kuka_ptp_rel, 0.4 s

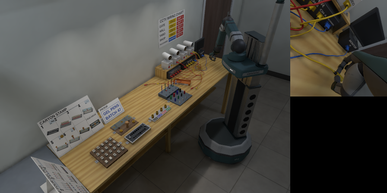R joints 101 66 95 -18 -28, -54 -581 55, -29 -2 -96, 20 -98 -4, 1, tips 18 34 106, 20 55 109, 6 45 63. Torso joints 778. Base. Camera 1107 1487 1243, -13 -80 -59, -98 20 -6

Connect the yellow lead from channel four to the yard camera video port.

PTP_REL {A1 -4.81, A2 -8.37, A3 10.79, A4 0.60, A5 -23.35}
GRIP(0.0)
SET_thumb({thumb_x 0.3, thumb_y 6.0, thumb_z -2.3})
SET_index({index_x 0.9, index_y -5.7, index_z -4.1})
